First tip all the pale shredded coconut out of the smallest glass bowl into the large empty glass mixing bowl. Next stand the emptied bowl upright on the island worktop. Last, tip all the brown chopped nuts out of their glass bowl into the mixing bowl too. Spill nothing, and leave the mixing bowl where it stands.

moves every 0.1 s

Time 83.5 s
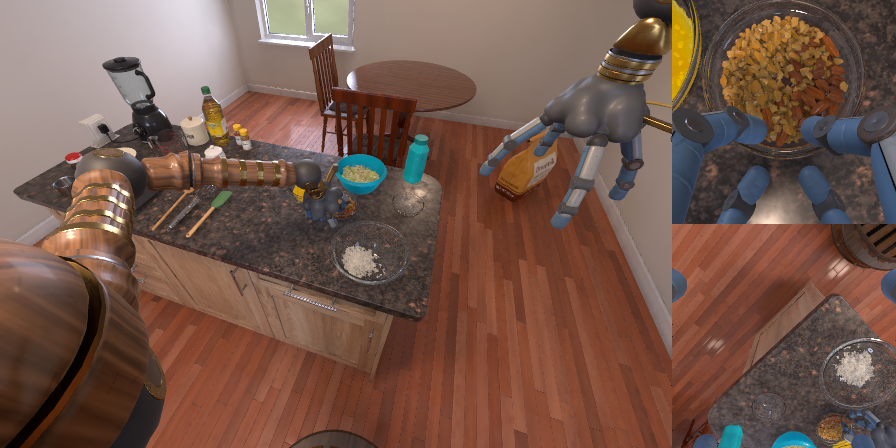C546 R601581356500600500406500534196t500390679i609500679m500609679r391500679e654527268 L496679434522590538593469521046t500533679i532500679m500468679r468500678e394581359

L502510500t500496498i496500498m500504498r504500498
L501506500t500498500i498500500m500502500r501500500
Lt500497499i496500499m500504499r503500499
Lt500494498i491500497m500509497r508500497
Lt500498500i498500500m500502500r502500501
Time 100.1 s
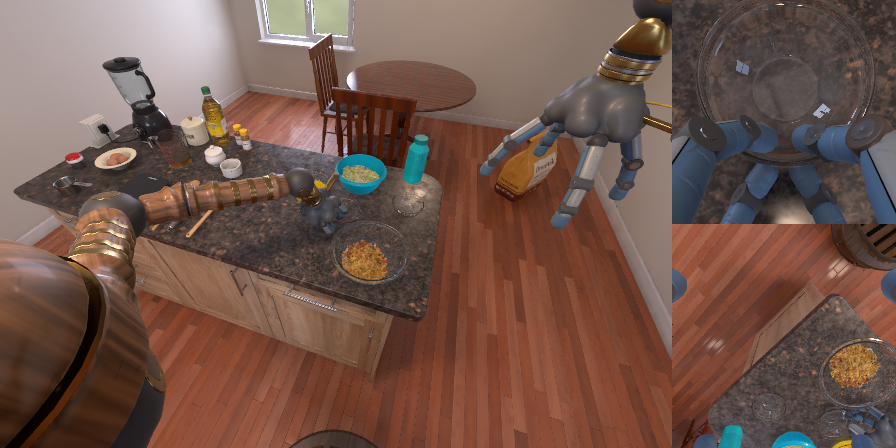C546 R601581356500600500406500534196t500390679i609500679m500609679r391500679e654527268 L496682429530589536594467503026t500523678i522500678m500478678r479499678e388600350

Lt500503501i504500501m500496501r495500501
Lt500508500i509500500m500491501r490500500
Lt500508500i509500500m500491500r491501500
Lt500506500m500493500
Li503500501
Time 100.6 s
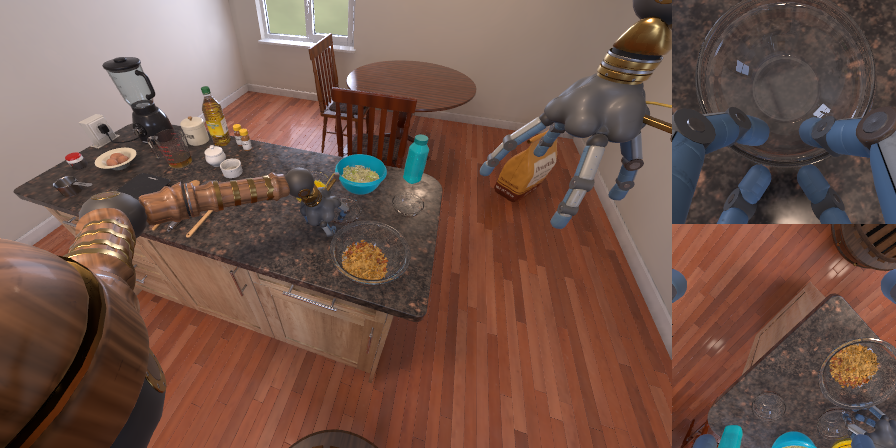C546 R601581356500600500406500534196t500390679i609500679m500609679r391500679e654527268 L496682429530589536594467503043t500532679i531500678m500469678r469500678e388600350

hold
Lr499500500
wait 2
L500494498
L499486497t500503500i503500500m500497500r497500500
L497475496t500509500i509500500m500491500r492500500
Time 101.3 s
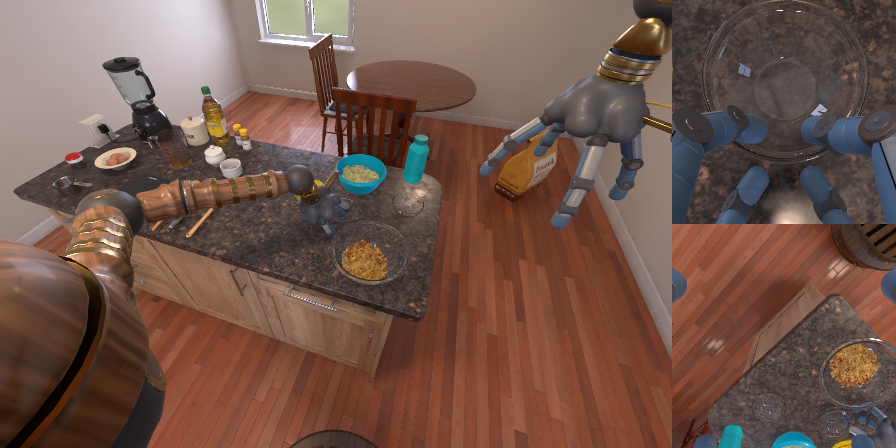C546 R601581356500600500406500534196t500390679i609500679m500609679r391500679e654527268 L496678429530589536594467503049t500534679i534500679m500466678r466500679e387599350

L496465494t500512500i512500500m500488500r488500500
L495456493t500509500
L494451492
L494450492e490477499
L493453491
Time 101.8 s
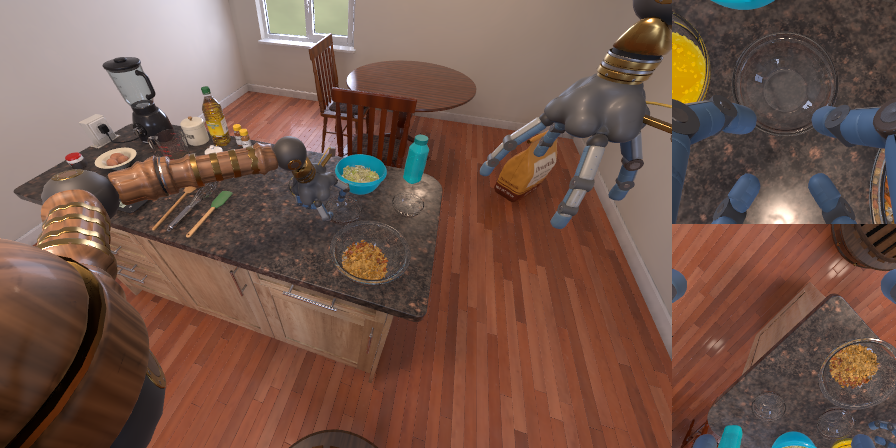C546 R601581356500600500406500534196t500390679i609500679m500609679r391500679e654527268 L493654425530588536594467503070t500545679i545500679m500455678r455500679e381587350

L494463492
L496474494
L499487497
L500495499
hold
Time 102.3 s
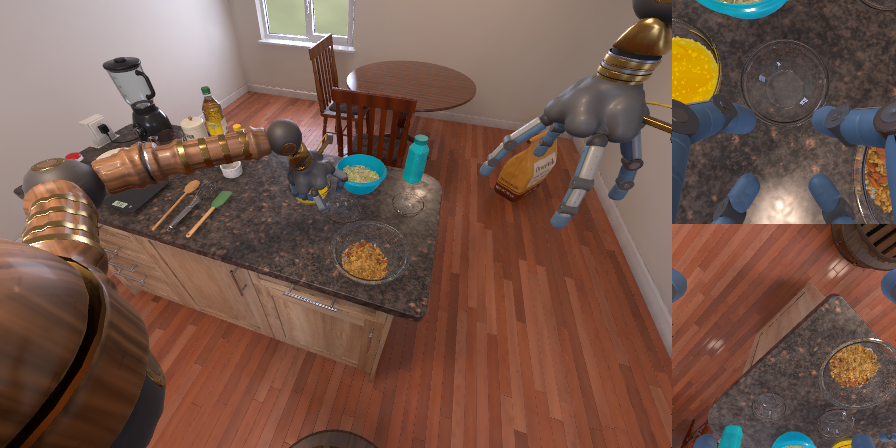C546 R601581356500600500406500534196t500390679i609500679m500609679r391500679e654527268 L492645424529589536594467503070t500545679i545500679m500455678r455500679e379580349

hold
hold
hold
hold
hold
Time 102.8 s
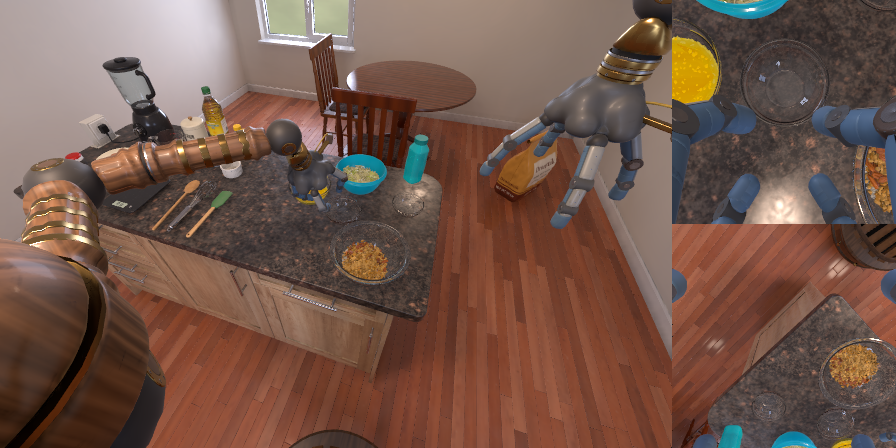C546 R601581356500600500406500534196t500390679i609500679m500609679r391500679e654527268 L492645424530589536594467503070t500545679i545500679m500455678r455500679e379580349

hold
hold
hold
hold
hold
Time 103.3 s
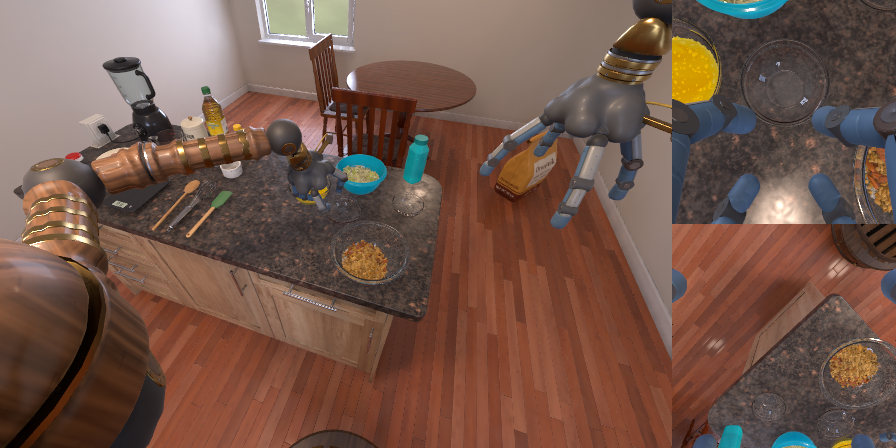C546 R601581356500600500406500534196t500390679i609500679m500609679r391500679e654527268 L492645424530589536594467503070t500545679i545500679m500455678r455500679e379580349

done
